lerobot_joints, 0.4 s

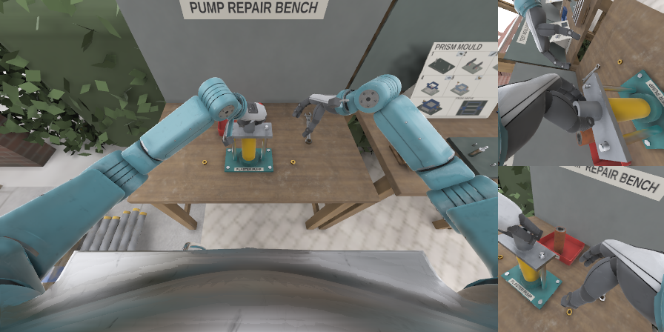R joints 44 41 -35 100 58 -66 34, 535 -178 247, -7 41 -91, 99 16 0, 80, tips 15 -1 125, 21 94 126, 4 94 126. L joints 54 14 -55 96 31 -70 -18, 542 -2 240, 47 17 -87, -35 94 0, 33, tips 15 -23 124, 21 -71 125, 5 -71 125. Torso joints 388. Base. Head 0 58. Camera 112 0 650, 53 0 -85, 0 -100 0
{"right_j1.pos": 43.8, "right_j2.pos": 40.8, "right_j3.pos": -35.1, "right_j4.pos": 100.4, "right_j5.pos": 58.2, "right_j6.pos": -66.2, "right_j7.pos": 34.4, "right_grip.pos": 83, "right_thumb_x.pos": 15.4, "right_thumb_y.pos": -0.6, "right_thumb_z.pos": 124.5, "right_index_x.pos": 21.3, "right_index_y.pos": 94.2, "right_index_z.pos": 125.6, "right_middle_x.pos": 3.8, "right_middle_y.pos": 94.2, "right_middle_z.pos": 125.6, "left_j1.pos": 53.8, "left_j2.pos": 13.9, "left_j3.pos": -55.0, "left_j4.pos": 96.4, "left_j5.pos": 31.2, "left_j6.pos": -70.2, "left_j7.pos": -18.4, "left_grip.pos": 35, "left_thumb_x.pos": 15.3, "left_thumb_y.pos": -22.8, "left_thumb_z.pos": 124.3, "left_index_x.pos": 21.0, "left_index_y.pos": -71.3, "left_index_z.pos": 125.5, "left_middle_x.pos": 4.7, "left_middle_y.pos": -71.1, "left_middle_z.pos": 124.9, "t1.pos": 388.2, "forward.pos": 0.0, "left.pos": 0.0, "turn_left.pos": 0.0, "pan.pos": -0.1, "tilt.pos": 58.1}

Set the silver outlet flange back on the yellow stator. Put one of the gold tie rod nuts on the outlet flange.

{"right_j1.pos": 43.8, "right_j2.pos": 40.8, "right_j3.pos": -35.1, "right_j4.pos": 100.4, "right_j5.pos": 58.2, "right_j6.pos": -66.2, "right_j7.pos": 34.5, "right_grip.pos": 83, "right_thumb_x.pos": 15.4, "right_thumb_y.pos": -0.4, "right_thumb_z.pos": 124.5, "right_index_x.pos": 21.3, "right_index_y.pos": 94.1, "right_index_z.pos": 125.6, "right_middle_x.pos": 3.8, "right_middle_y.pos": 94.4, "right_middle_z.pos": 125.6, "left_j1.pos": 53.8, "left_j2.pos": 13.9, "left_j3.pos": -55.0, "left_j4.pos": 96.4, "left_j5.pos": 31.3, "left_j6.pos": -70.2, "left_j7.pos": -18.5, "left_grip.pos": 52, "left_thumb_x.pos": 15.5, "left_thumb_y.pos": -12.2, "left_thumb_z.pos": 124.3, "left_index_x.pos": 21.2, "left_index_y.pos": -81.6, "left_index_z.pos": 125.4, "left_middle_x.pos": 4.6, "left_middle_y.pos": -81.3, "left_middle_z.pos": 125.0, "t1.pos": 388.2, "forward.pos": 0.2, "left.pos": 0.0, "turn_left.pos": 0.0, "pan.pos": -0.1, "tilt.pos": 58.0}
